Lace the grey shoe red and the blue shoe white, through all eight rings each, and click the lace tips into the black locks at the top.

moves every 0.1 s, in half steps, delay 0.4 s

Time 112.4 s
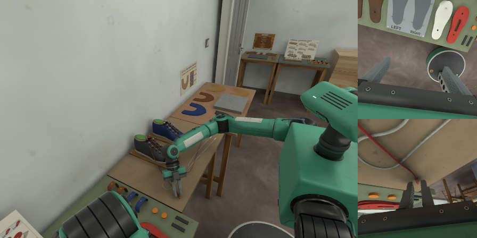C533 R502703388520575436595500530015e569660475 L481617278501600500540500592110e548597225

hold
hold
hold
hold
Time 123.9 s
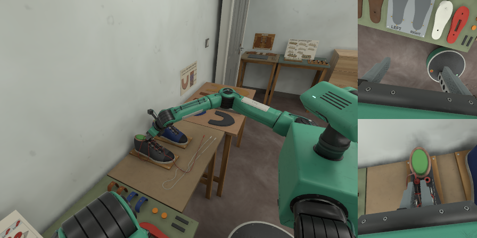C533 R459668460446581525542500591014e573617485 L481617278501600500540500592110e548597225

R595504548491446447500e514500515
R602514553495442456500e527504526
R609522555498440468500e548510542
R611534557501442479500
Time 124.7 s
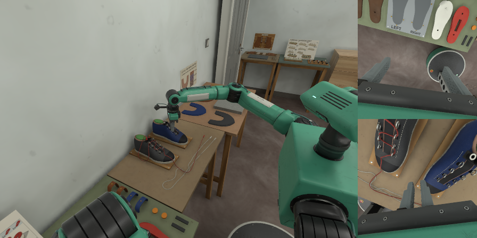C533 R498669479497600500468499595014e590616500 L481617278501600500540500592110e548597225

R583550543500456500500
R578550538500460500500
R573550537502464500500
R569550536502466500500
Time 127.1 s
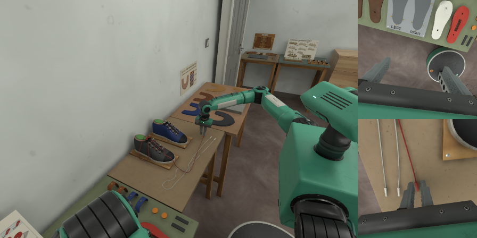C533 R545699502500600500408500538014e635630519 L481617278501600500540500592110e548597225

hold
hold
R502500500
hold
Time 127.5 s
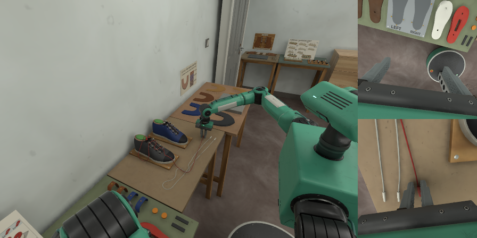C533 R545705502500600499407500538014e635632519 L481617278501600500540500592110e548597225

R502500500500500500487
hold
hold
hold
R502496501
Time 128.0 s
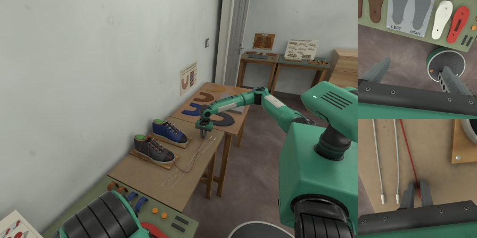C533 R545706502500600500407500538013e635632519 L481617278501600500540500592110e548597225

R503480505
R501462506500504500500
R488446493500524500500
R473440476500546500500
R463442466500560500500
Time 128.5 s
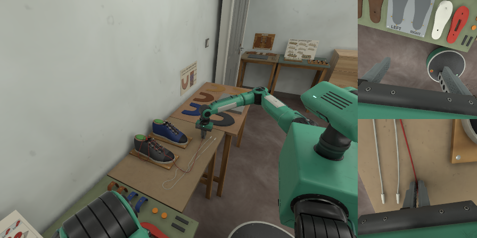C533 R546704503500600500407500538006e635632519 L481617278501600500540500592110e548597225

R458450463500566500500e448480490
R457456461498570500500e448476488
R459458459496570501500
R461462458496568501500
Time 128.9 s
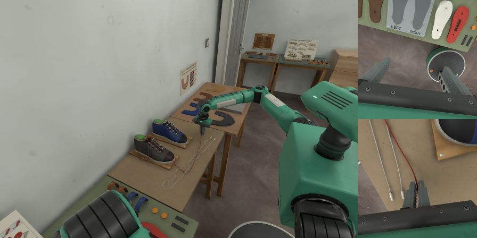C533 R540693499500600500423500563006e631628518 L481617278501600500540500592110e548597225

R462464456496568501500
R462470456497568503500
R461474452495568503500e459486485
R462478448493568506500e459482484
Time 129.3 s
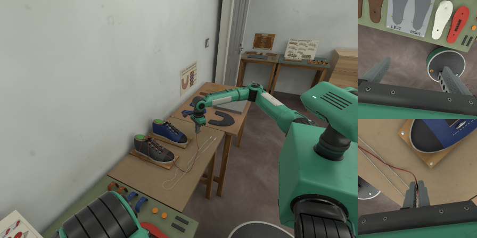C533 R531684490499600499464501593006e621624516 L481617278501600500540500592110e548597225

R462482446493568506500e456488482
R466486445493568506500
R465486443494570508500
R467486442496570507500
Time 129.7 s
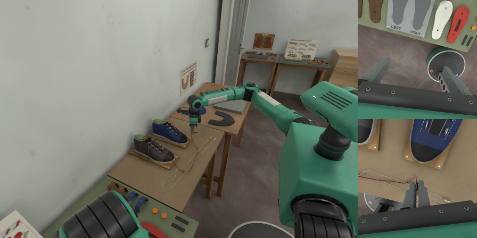C533 R522678480495600497515503599006e612621513 L481617278501600500540500592110e548597225

R467488444494568508500
R467490451494568510500e459490477
R465492459497568511500e461486477
R460496471500566515500e461488475
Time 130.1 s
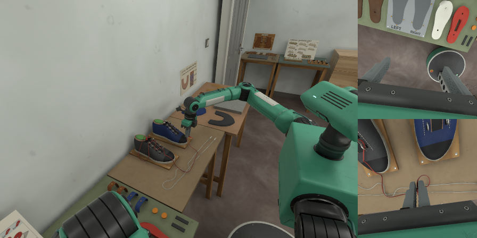C533 R514675467489599498561508579006e603619509 L481617278501600500540500592110e548597225

R455500484500566518500e461494475
R447506503505564521500e463494474
R441512519510564522500
R441518521514562523500
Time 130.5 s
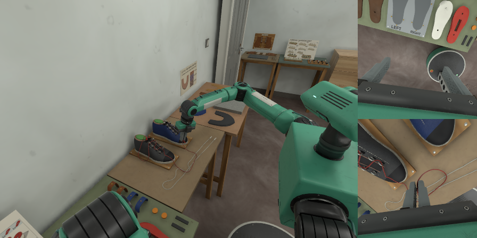C533 R505674458481598504591516539006e595617504 L481617278501600500540500592110e548597225

R448522513517562520500
R455524501519560518500
R463524493520554516500
R470522489517544512500e439508439
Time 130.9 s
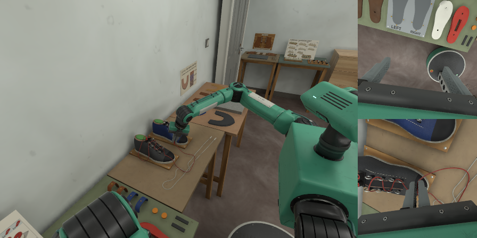C533 R493677460471593522595531495006e587616498 L481617278501600500540500592110e548597225

R479518491513534509500e452506448
R490508494507520504500
R500500498502506501500
hold
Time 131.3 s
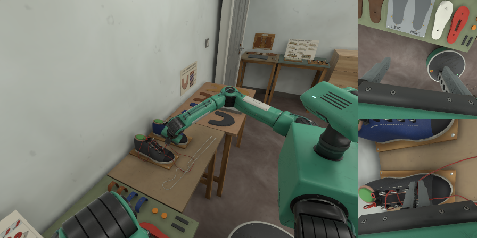C533 R483682459474585546583544465006e573618485 L481617278501600500540500592110e548597225

hold
hold
R500502498
R497504497
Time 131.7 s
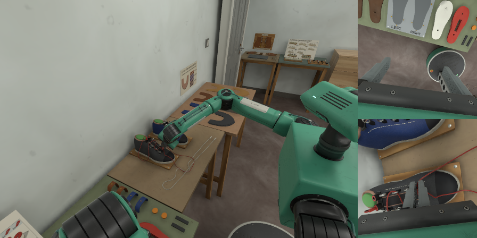C533 R482683458477583551578547459006e570618482 L481617278501600500540500592110e548597225

R497504497499502502500
R497504497
R497504497
R495504497
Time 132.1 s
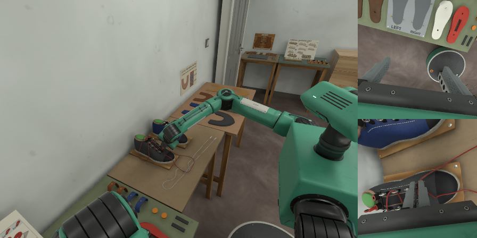C533 R481684458477583551578547459006e569619481 L481617278501600500540500592110e548597225

R497502495
R496502493
R496502493
R498502492
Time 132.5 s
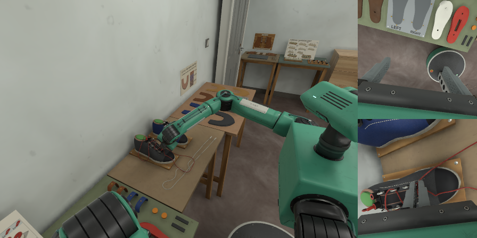C533 R480685457476583550577548458006e568620480 L481617278501600500540500592110e548597225

R499502494
R497502495
R497502495
R499500494
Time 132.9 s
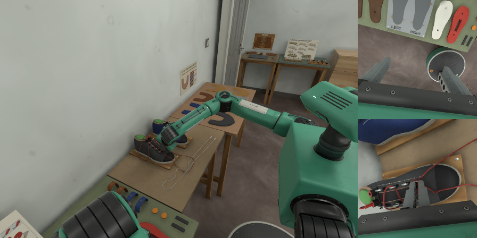C533 R479686455476583550578547458006e567620478 L481617278501600500540500592110e548597225

R501498496
R501496496
R501496496
R501496496
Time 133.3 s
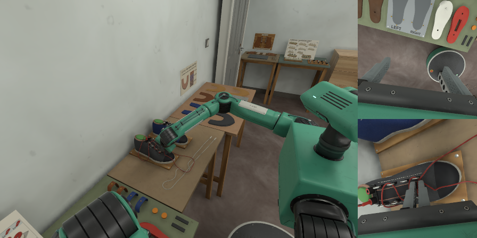C533 R477687454476583550578547458006e566621477 L481617278501600500540500592110e548597225

R500498494
R498498492498498500500
R499500494489494505500
R499500496480488511500
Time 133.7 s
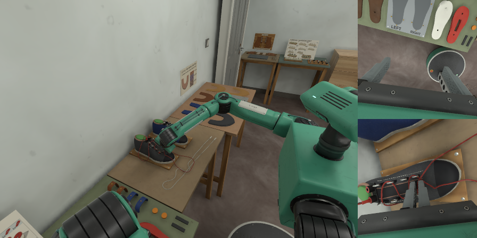C533 R477687453476583551577548458006e566621476 L481617278501600500540500592110e548597225

R500502498475484515500e534510545
R500502498473484515500
R500500498474486513500
R500500498480488511500
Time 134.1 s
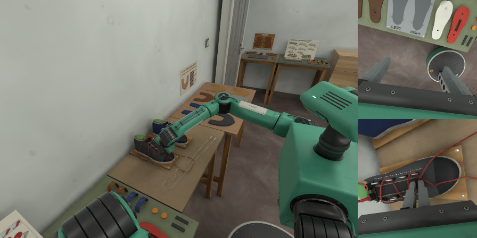C533 R476687452471585543578547458006e568623480 L481617278501600500540500592110e548597225

R500498498487492507500
hold
hold
R502498500500500500510
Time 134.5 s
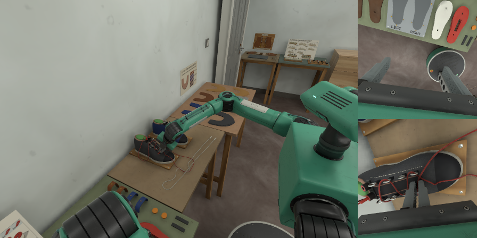C533 R475688452459588524578547458006e575626489 L481617278501600500540500592110e548597225

R502498501500500500508
hold
R502498501
R504496501
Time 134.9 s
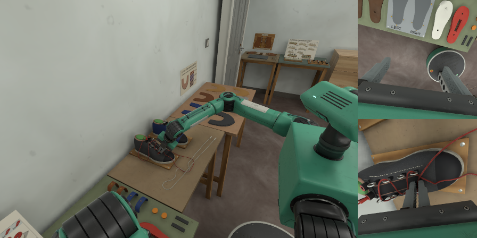C533 R475688451458588521578547458008e576626489 L481617278501600500540500592110e548597225

R508488500
R512480497502498500500
R507480486
R498486476
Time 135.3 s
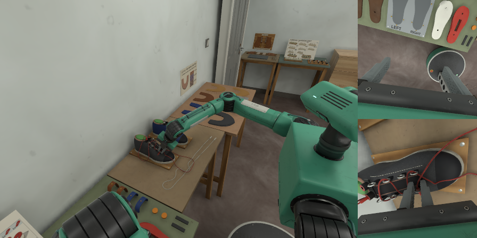C533 R475688451458588521578547458014e576626489 L481617278501600500540500592110e548597225

R491492473e480494478
R490496478
R495498489
hold
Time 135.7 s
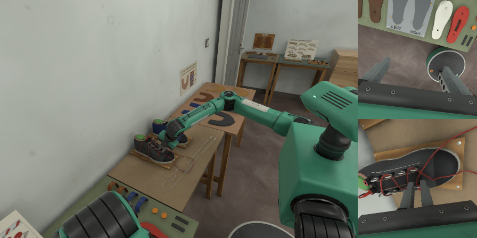C533 R476685448458588522578547459014e575625489 L481617278501600500540500592110e548597225

hold
hold
hold
hold
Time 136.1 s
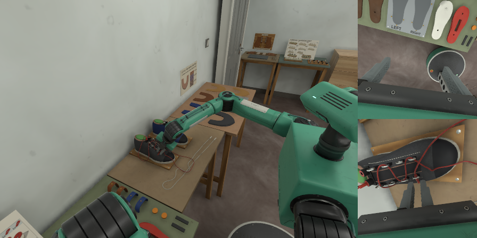C533 R474685445458588522578547459014e573624486 L481617278501600500540500592110e548597225

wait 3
R500502500511502495500
R498508500522506490500
R495512497528506487500
R496512499528506487500
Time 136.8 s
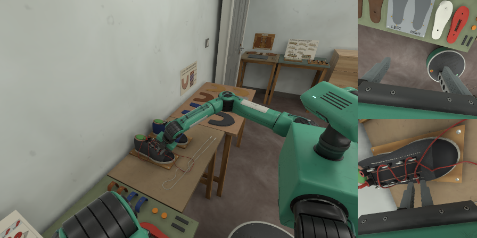C533 R474685445458588522578547459014e573624486 L481617278501600500540500592110e548597225

R497512505520506491500
R498514509509504496500
R500510508
R501502504
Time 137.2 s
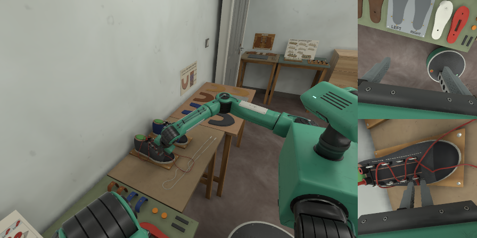C533 R473687445467586539581547465014e566623477 L481617278501600500540500592110e548597225

Re497496495
hold
hold
R502500501500500500487
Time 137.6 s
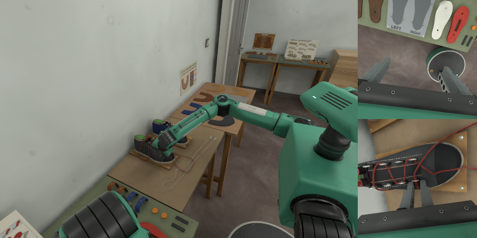C533 R472689446470585543581547465014e564624474 L481617278501600500540500592110e548597225

hold
hold
hold
R498498500
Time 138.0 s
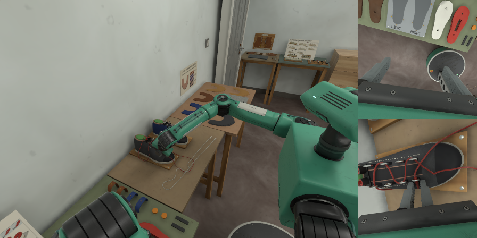C533 R472689446470585543581547465009e564623474 L481617278501600500540500592110e548597225

R498498490
R492496477498498500500
R489494464489496499500
R488492451478492495500
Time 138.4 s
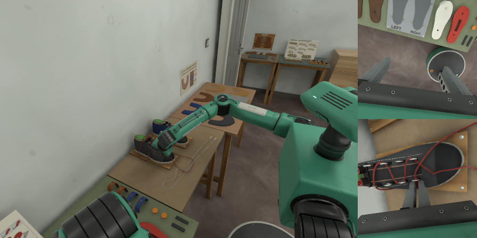C533 R472690446470585543581547465006e564623474 L481617278501600500540500592110e548597225

R488492437464484488500e490514486
R492496426454478483500
R497512414461474475500
R502532409475470467500
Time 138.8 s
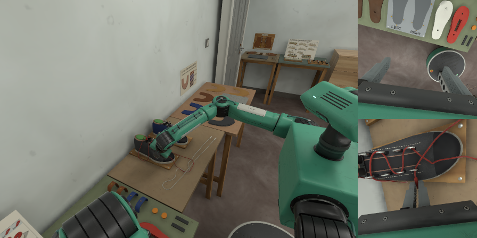C533 R469689438470589535583542464006e562625471 L481617278501600500540500592110e548597225

R503540404486470468500
R504538408491474473500
R502532417494484483500e469522411
R498526424498492490500e479514417
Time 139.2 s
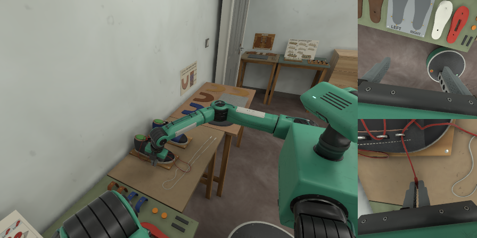C533 R468692421485599506595516473006e557631463 L481617278501600500540500592110e548597225

R496520433
R497518447
R500514484
R504514517
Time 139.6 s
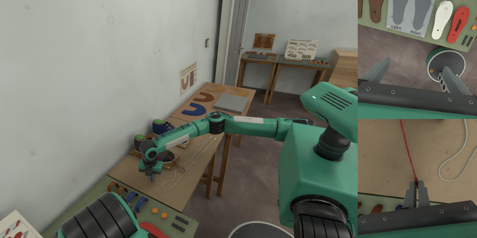C533 R467700402500600500599500486006e550636444 L481617278501600500540500592110e548597225

R505512530
R506510523
R505506511
hold
